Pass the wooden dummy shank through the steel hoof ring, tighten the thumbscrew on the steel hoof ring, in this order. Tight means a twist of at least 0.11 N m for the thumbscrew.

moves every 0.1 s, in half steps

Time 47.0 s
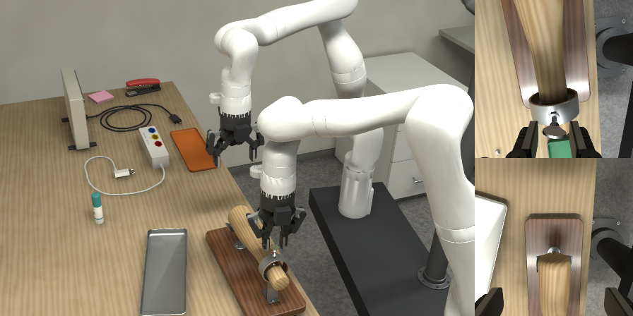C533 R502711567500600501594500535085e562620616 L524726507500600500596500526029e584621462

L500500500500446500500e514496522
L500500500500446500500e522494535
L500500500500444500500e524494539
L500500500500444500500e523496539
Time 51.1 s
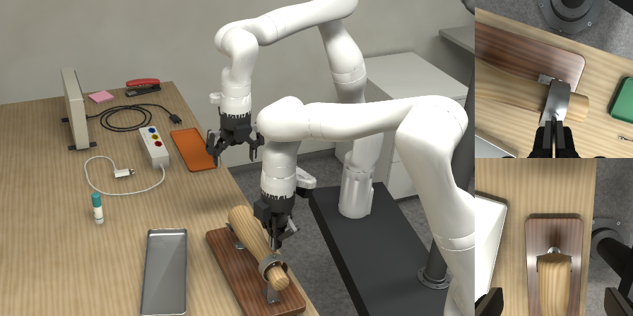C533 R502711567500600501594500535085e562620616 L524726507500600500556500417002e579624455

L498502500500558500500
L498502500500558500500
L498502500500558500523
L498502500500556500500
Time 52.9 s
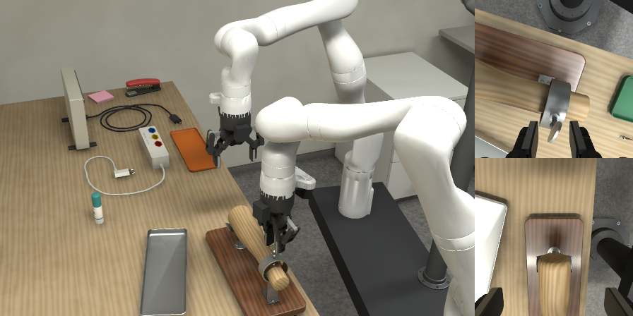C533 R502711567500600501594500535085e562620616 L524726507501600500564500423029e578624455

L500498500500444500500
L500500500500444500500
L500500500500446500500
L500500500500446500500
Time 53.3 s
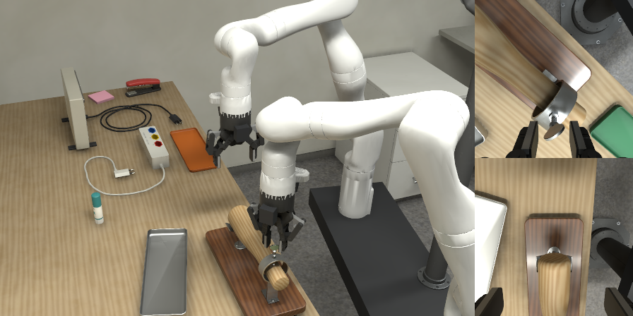C533 R502711567500600501594500535085e562620616 L524726508501600500590500457029e580623458

L500500500500446502500
L500500500500448502500
L500498502500446500500
L500500500500446500500
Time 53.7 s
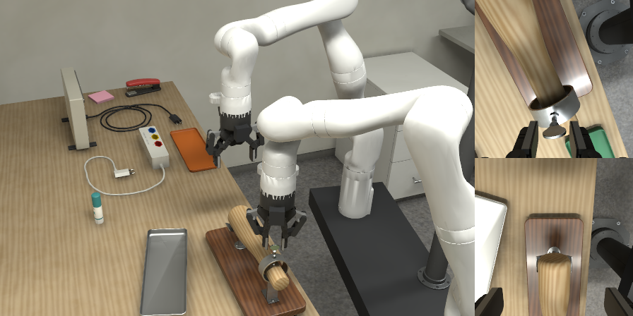C533 R502711567500600501594500535085e562620616 L524726508500600500600500499029e583622461

L500500500500446500500
L500500500500446500500
L500500500500446500500
L500500500500446500500
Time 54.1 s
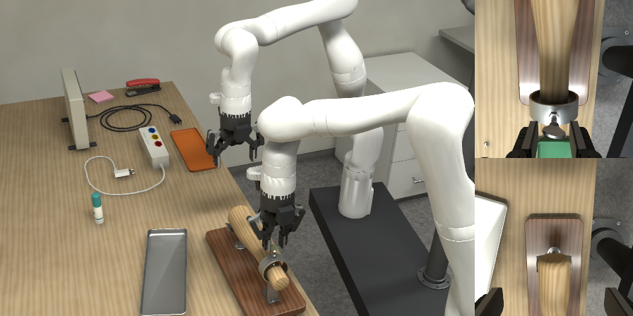C533 R502711567500600501594500535085e562620616 L524726507500600500591500540029e584621463

L500500500500446500500
L500500500500446500500e519494527
L500500500500446500500e524494539
L500500500500444500500e523496539
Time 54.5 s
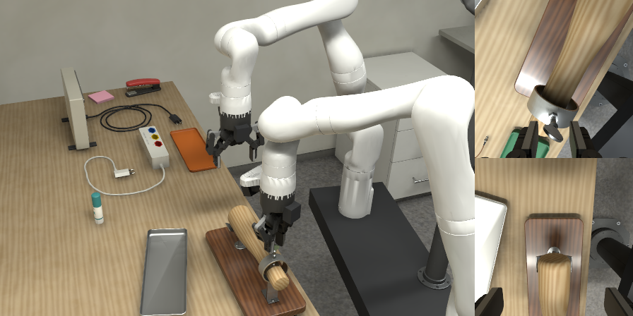C533 R502711567500600501594500535085e562620616 L524726508500600501566499575029e587620469

L500500498500444500500e523496539
L500500500498444500500e521498539
L500500500498444500500e519500540
L500500502500444500471e519500540
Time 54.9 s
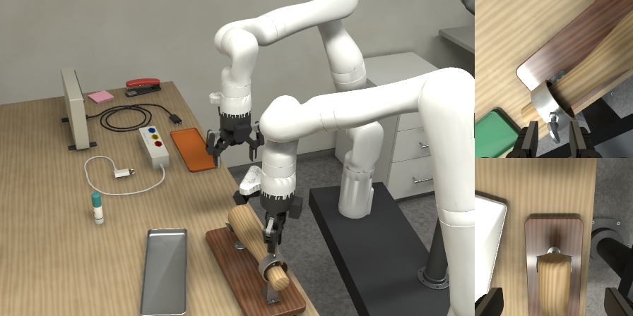C533 R502711567500600501594500535085e562620616 L524726507500600500527500596029e592620478

L500500500500446500500e518502538
L500500500498456500500e512502526
L500500500498476500500e506500511
hold
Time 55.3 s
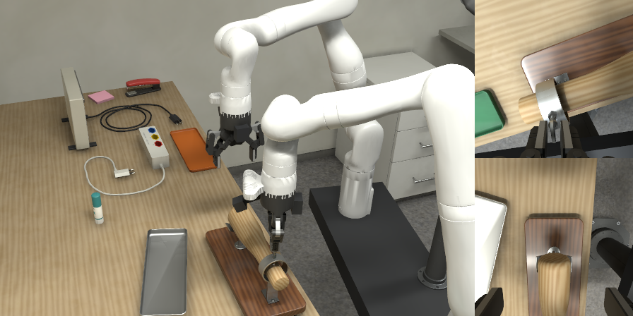C533 R502711567500600501594500535085e562620616 L524726508500600500500500600005e594620483

hold
hold
hold
hold
L500500500500526500500e493498481
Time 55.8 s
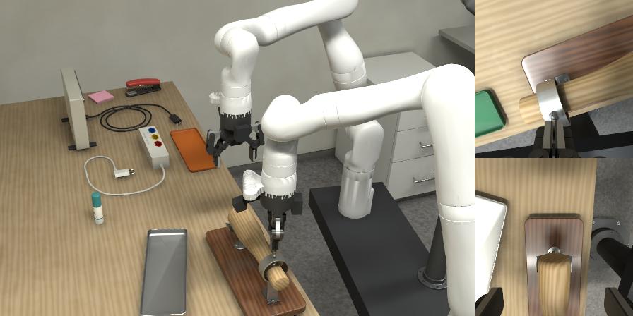C533 R502711567500600501594500535085e562620616 L524726507500600500500500600002e594620484

L500500500500550500500e486496464
L500502500502556500500e483498460
L500502500502558500500e481500460
L500502500500558500500e481500460
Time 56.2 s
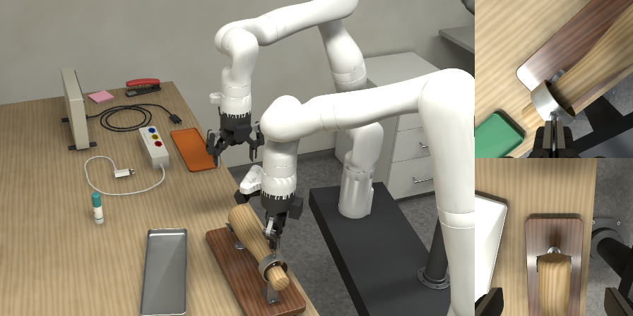C533 R502711567500600500594500535085e562620616 L524726507500600500541500591002e591620475

L500502500500556500500e479502461
L500502500500556500500e477504461
L500502500500556500500e477506461
L500500500500556500500e478506467
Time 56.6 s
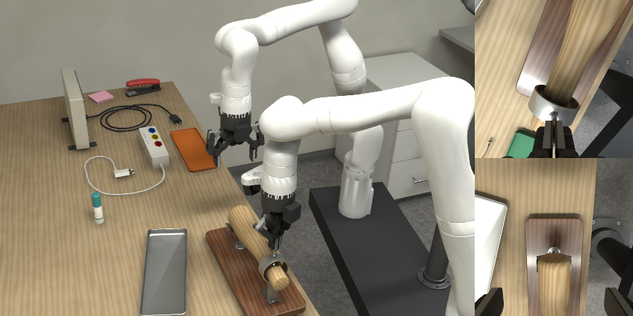C533 R502711567500600500594500535085e562620616 L524726507499600500577501564002e586621466

L500500500502554500500
L500500500500554500500
L500500500500554500500
L498500500500554500500
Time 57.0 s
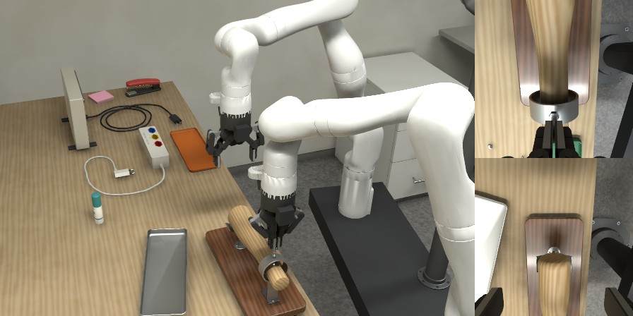C533 R502711567500600501594500535085e562620616 L524726507500600500596500526002e584621463

L498500500500554500500
L498500500500554500500
L498500500500554500500
L498500500500554500500
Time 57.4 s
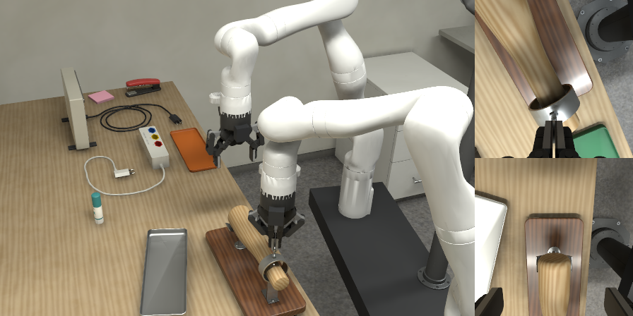C533 R502711567500600501594500535085e562620616 L524726507500600500599500484002e582622460

L498500500500554500500
L498500500500554500500
L498500500500552500500
L498500500500554500500
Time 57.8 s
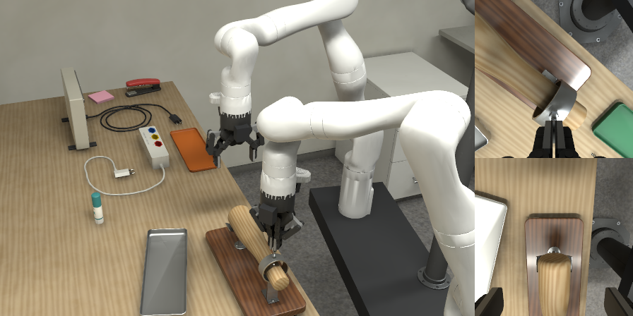C533 R502711567500600501594500535085e562620616 L524726507500600500583500445002e580623458

L498500500500556500500
L498500500500556500500
L498500500500556500500
L498500500500556500500
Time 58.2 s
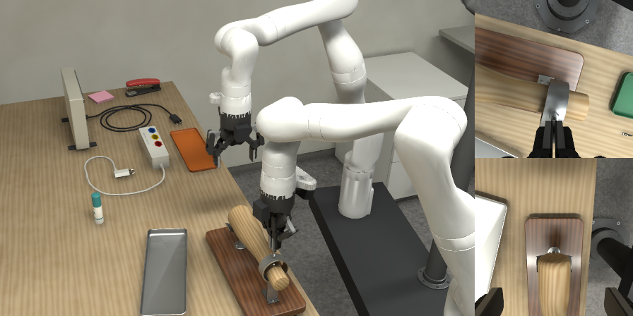C533 R502711567500600501594500535085e562620616 L524726507500600500551500414002e578624455

L498500500500556500500
L498500500500556500523
L498500500500558500500
L498500500500546500500
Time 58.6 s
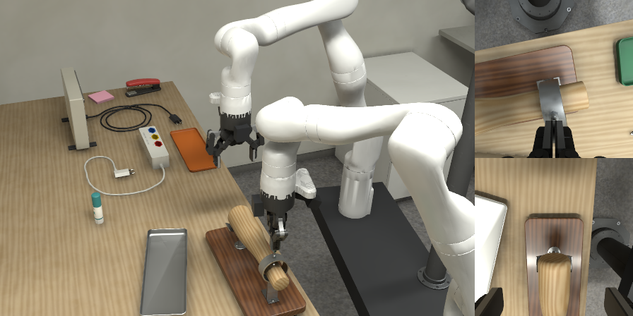C533 R502711567500600501594500535085e562620616 L524726507500600500509500400002e575626452

L498500500500522500500
hold
hold
hold
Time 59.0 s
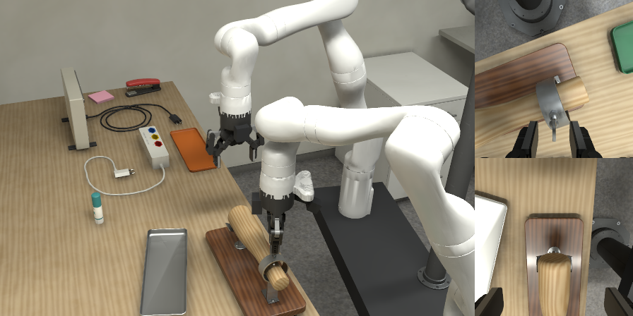C533 R502711567500600501594500535085e562620616 L524726507500600500499500400029e574626451

hold
hold
L500500500500474500500
L500500500500450500500
L502500502500444500500
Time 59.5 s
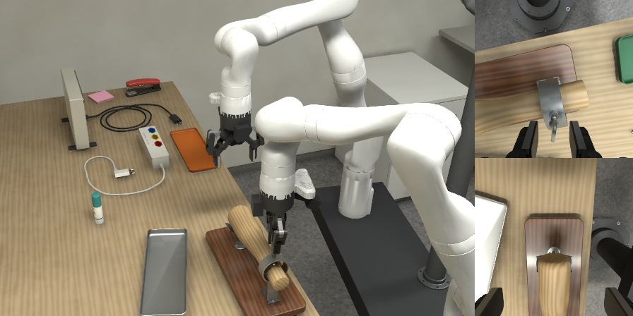C533 R502711567500600501594500535085e562620616 L524726507501600500518500402029e575625452

L500500500500442500500
L500500500500442500500
L500500500500444500500
L500500500500444500500
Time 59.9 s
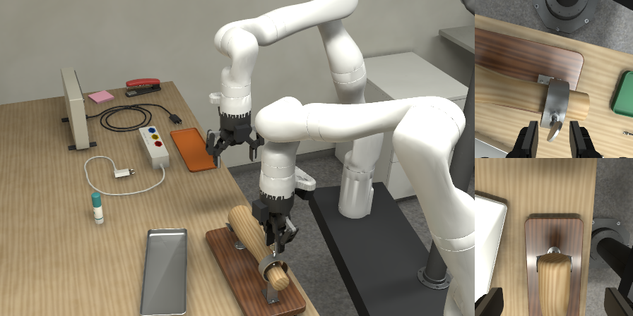C533 R502711567500600501594500535085e562620616 L524726508501600500559500419029e578624456

L500498500500444502500
L500500500500444502500
L500500500500446500500
L500500500500446500500
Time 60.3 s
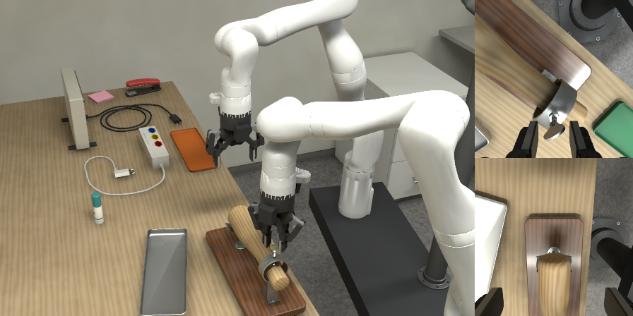C533 R502711567500600501594500535085e562620616 L524727507500600500588500452029e580623459

L500498500500446500500
L500500500500446500500
L498500498500446500500
L502500502500446502500
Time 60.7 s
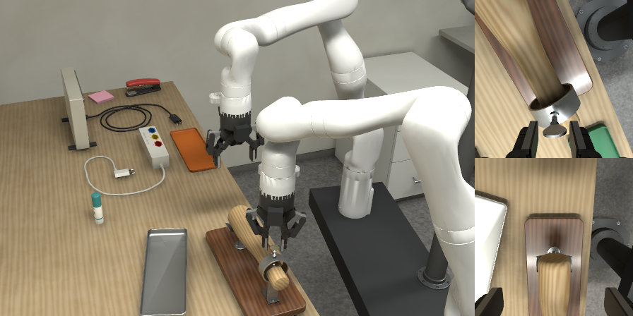C533 R502711567500600501594500535085e562620616 L524726507501600500600499493029e582622461

L500500500500446502500
L500500500500448500500
L498500500500446500500
L500500502500446500500
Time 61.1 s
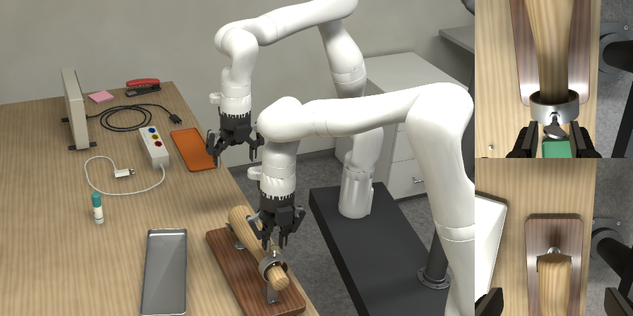C533 R502711567500600501594500535085e562620616 L524726507500600500594500535029e584621464

L502498500500446500500
L500500500500446500500e515496518
L500500500500444500500e519494531
L500500500500444500500e522494537
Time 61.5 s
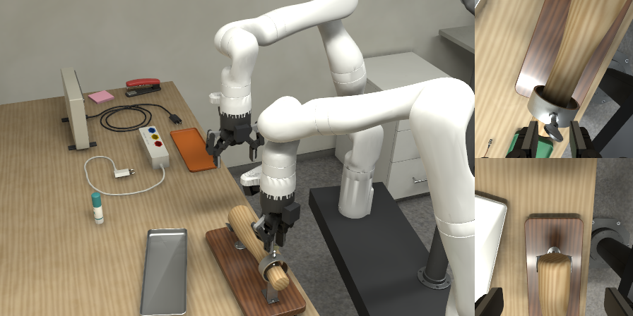C533 R502711567500600501594500535085e562620616 L524727508500600500570500571029e587621468

L500500498500444502500e524496539
L500500500500444500500e521498539
L500500500500444500500e519500540
L500500500498444500471e519500540
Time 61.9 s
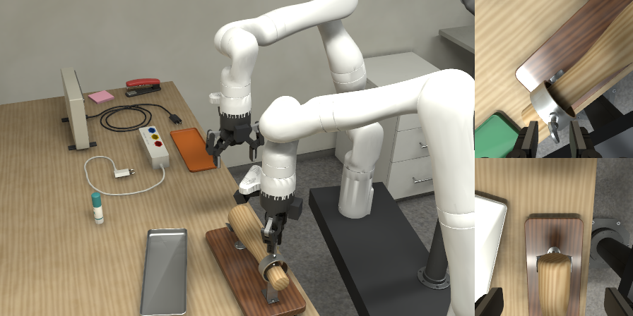C533 R502711567500600501594500535085e562620616 L524726507500600501537499593029e592620477

L502500500498444500500e517502540
L500500500500454500500e513502532
L500500500500478500500e507502517
hold
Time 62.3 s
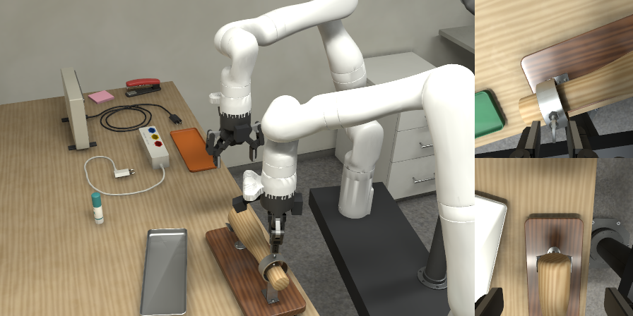C533 R502711567500600501594500535085e562620616 L524726507500600500500500600019e595620483

hold
hold
hold
hold
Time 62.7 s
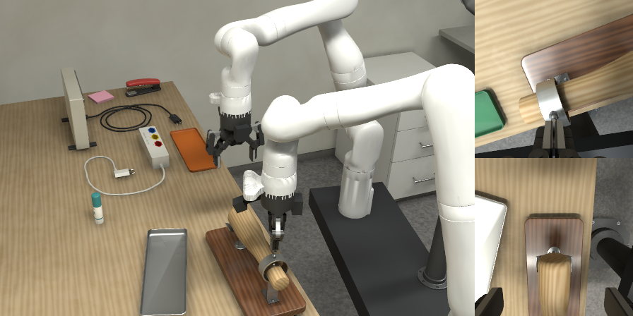C533 R502711567500600501594500535085e562620616 L524726507500600500501500600002e594620483

L498500500500524500500e493498481
L498500500500550500500e484498464
L498500500500558500500e483498460
L498500500502558500500e481500460
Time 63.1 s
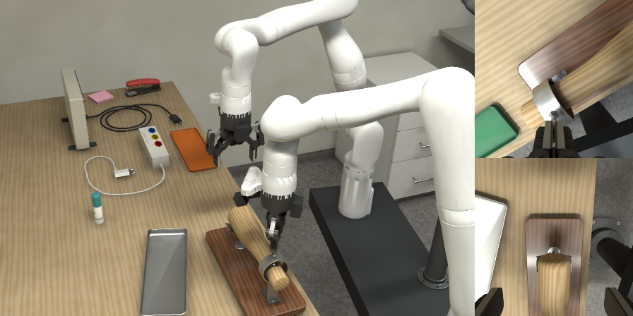C533 R502711567500600501594500535085e562620616 L524726507500600499531501595002e592620478

L498500500502558500500e481500458
L498500500502558500500e479502459
L498500502502556500500e477504459
L498500502500556500500e475506459
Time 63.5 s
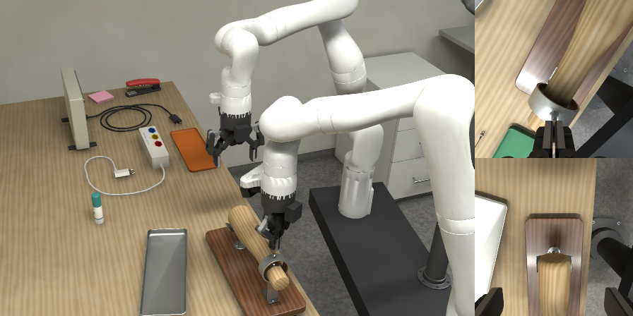C533 R502711567500600500594500535085e562620616 L524726507500600500568500573002e588620469

L498500502500558500500e478506465
L498500502502556500500
L498500502502556500500
L498500502502556500500
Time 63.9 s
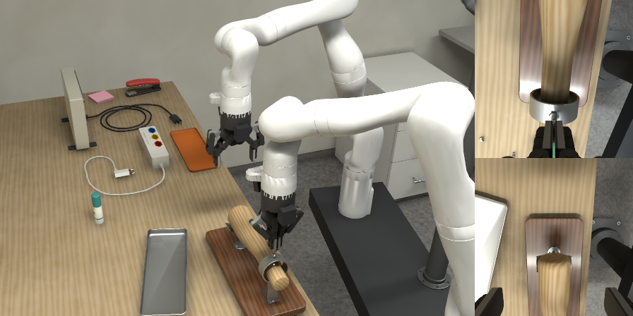C533 R502711567500600501594500535085e562620616 L524726507500600500593500537002e585621463

L498500502502554500500
L498500502500554500500
L498500502500556500500
L498500502500556500500
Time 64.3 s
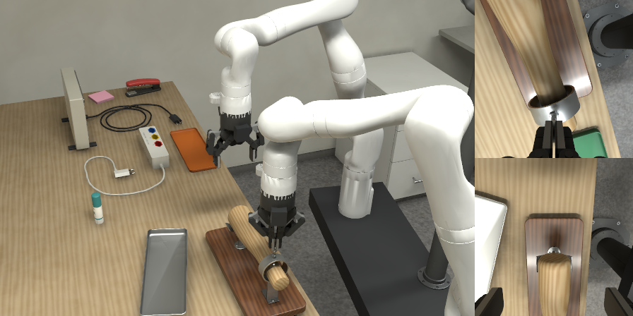C533 R502711567500600501594500535085e562620616 L524726507500600500600500495002e583622461

L498500502500556500500
L498500502500556500500
L498500502500554500500
L500500502500554500500
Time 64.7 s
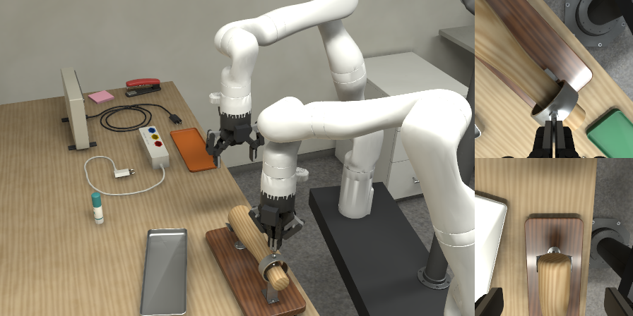C533 R502711567500600501594500535085e562620616 L524726507500600500589500454002e581622458

L500500502500556500500
L500500502500558498500
L500500502500558498500
L500500502500558500500
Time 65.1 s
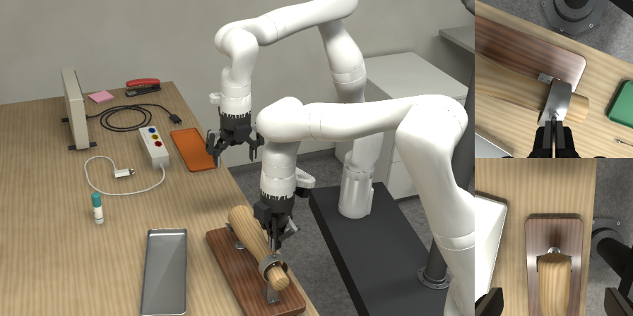C533 R502711567500600501594500535085e562620616 L524726507500600500561500421002e579624456

L500500502500558500500
L500500502500558500500
L500500502500558500523
L500500502500558500500
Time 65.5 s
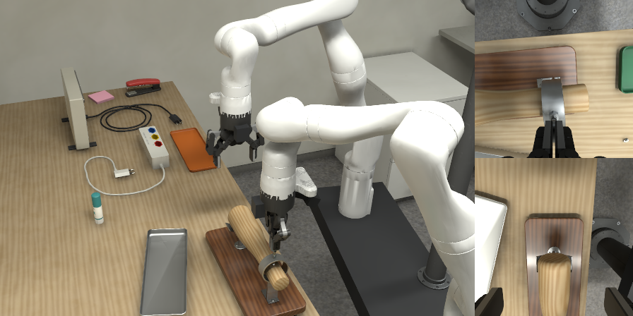C533 R502711567500600501594500535085e562620616 L524726507500600500520500402002e576625452

L500500502500546500500
L500500500500522500500
hold
hold
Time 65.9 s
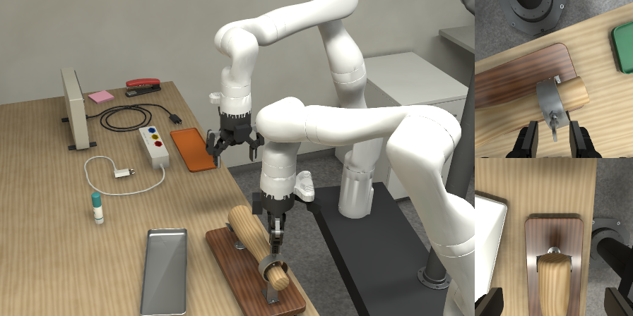C533 R502711567500600501594500535085e562620616 L524726507500600500499500400029e575626451

hold
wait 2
L500500500500476500500
L500500500500450500500
L500500502500442500500
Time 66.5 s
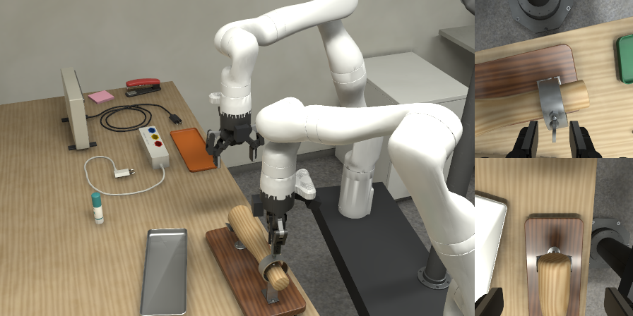C533 R502711567500600501594500535085e562620616 L524726507500600500513500401029e576625452

L500500500500442500500
L500500500500444500500
L500500498500444500500
L500500500500444500500
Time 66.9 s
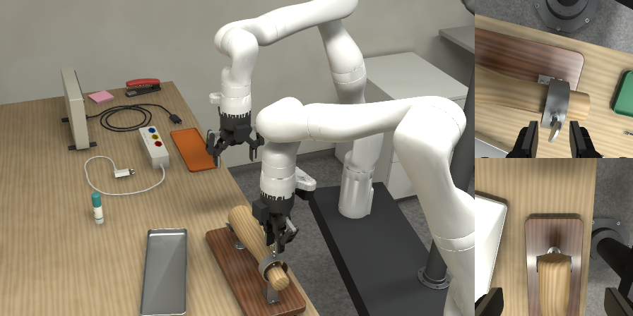C533 R502711567500600501594500535085e562620616 L524727507500600500559500420029e578624456

L500498500500444500500
L500498502502444500500
L500500500500446500500
L500502500500446500500
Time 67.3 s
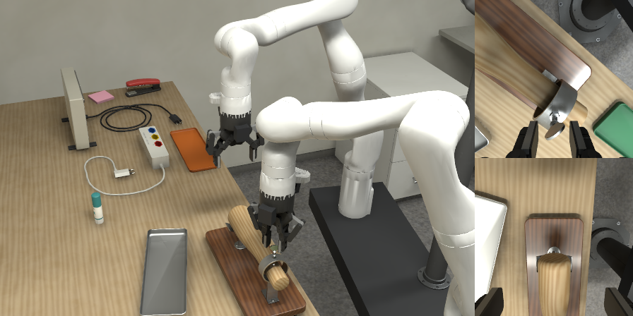C533 R502711567500600501594500535085e562620616 L524727507501600500588500452029e580623459

L500500500500446502500
L500498498500446500500
L500500500500446500500
L500500500500446500500
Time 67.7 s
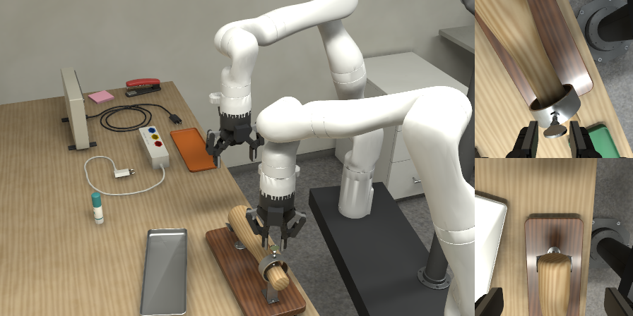C533 R502711567500600501594500535085e562620616 L524727507500600500600500494029e583622461

L502500502500448500500
L500500500500448500500
L500500498500446500500
L500500500500446500500
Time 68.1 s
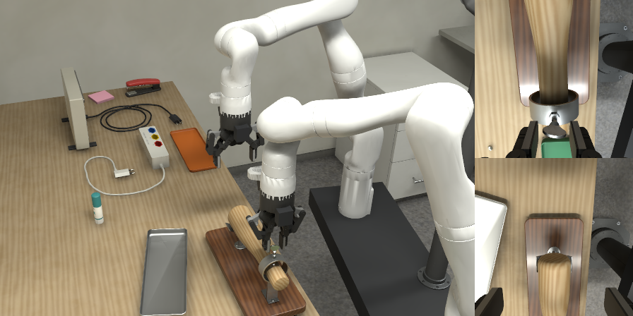C533 R502711567500600501594500535085e562620616 L524727507500600500594500535029e584621464

L500500502500446500500
L500500500500446502500e513496520
L500500500500444502500e522494533
L500500500500444500500e521496539
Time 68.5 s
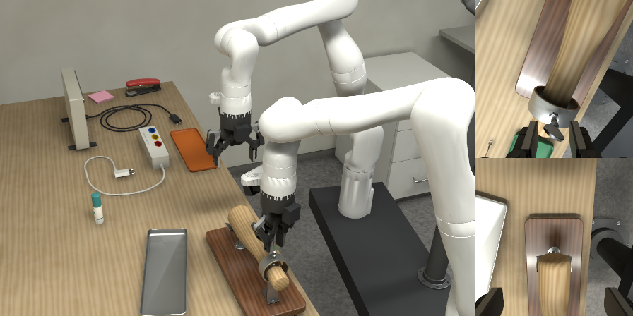C533 R502711567500600501594500535085e562620616 L524727508500600501570500571029e587620468

L500500498500444500500e521496539
L500498500500444500500e521498539
L502500502498444500500e519500540
L500500500498444500471e517502540
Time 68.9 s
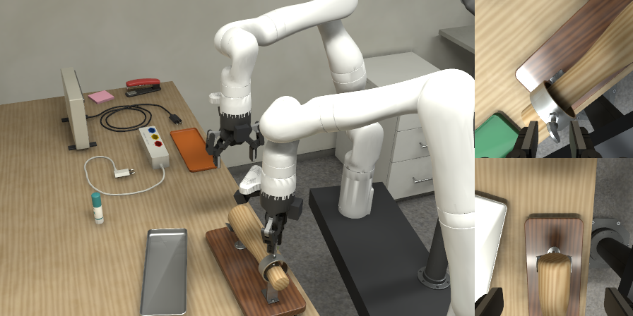C533 R502711567500600501594500535085e562620616 L524726508500600500532500595029e592620477

L500500500500444500500e517502540
L500500498500454500500e513502532
L500500500500478500500e507502517
hold
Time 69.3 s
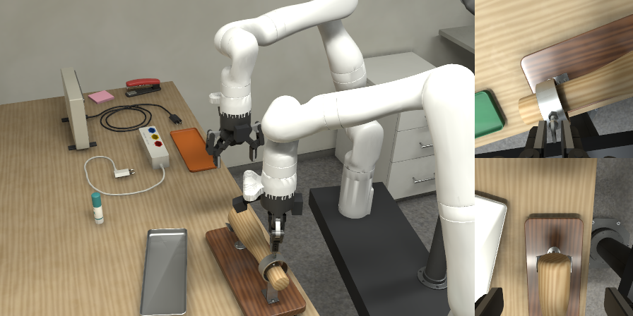C533 R502711567500600501594500535085e562620616 L524726507500600500500500600006e595620483

hold
hold
hold
hold
L500502500500526500500e491498483
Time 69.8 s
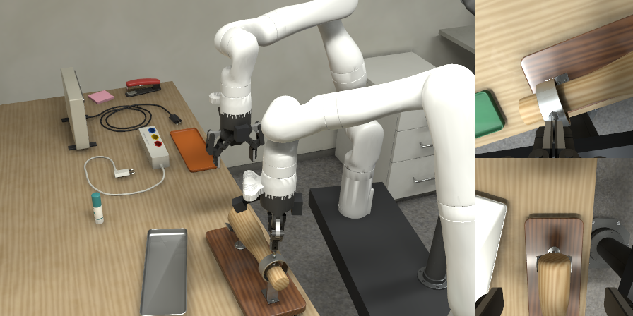C533 R502711567500600501594500535085e562620616 L524726507500600500501500600002e594620483

L500502500500550500500e484498466
L500502500500556500500e481498460
L500502500500558500500e481500460
L500502500500558500500e479500461
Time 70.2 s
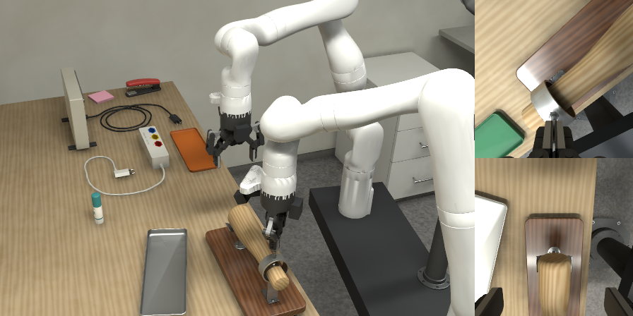C533 R502711567500600500594500535085e562620616 L524726507500600500542500591002e591620475

L500502500500556500500e479502461
L500502500500556500500e477504461
L500502500500556500500e475506459
L500502500500556500500e478506467
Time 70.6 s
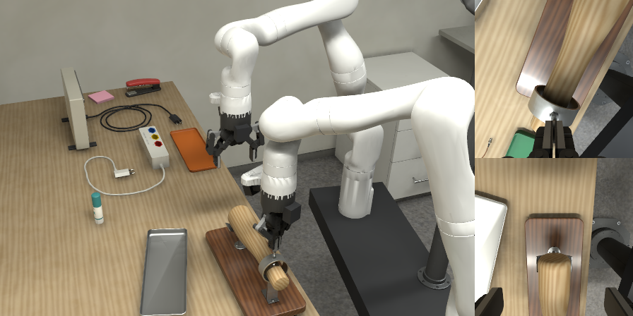C533 R502711567500600500594500535085e562620616 L524726507499600500577501564002e586621466

L500502500500554500500
L500502500500554498500
L500502500500554498500
L500502500500554500500
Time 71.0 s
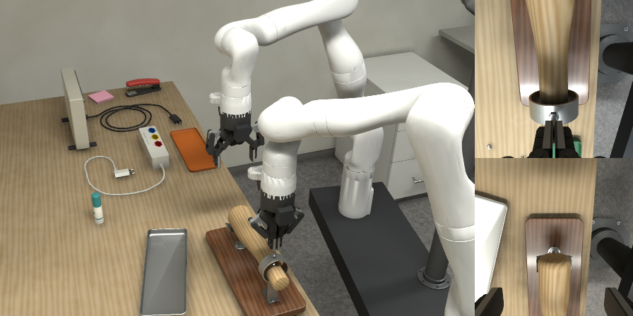C533 R502711567500600501594500535085e562620616 L524726507500600500596500526002e584621463

L500502500500554500500
L500502500500554500500
L500502500500554500500
L498502500500554500500
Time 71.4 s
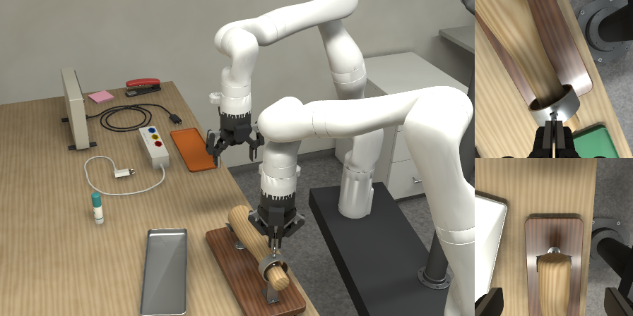C533 R502711567500600501594500535085e562620616 L524726507500600500599500484002e582622460

L498502500500554500500
L498502500500554500500
L498502500500554500500
L498502500500554500500
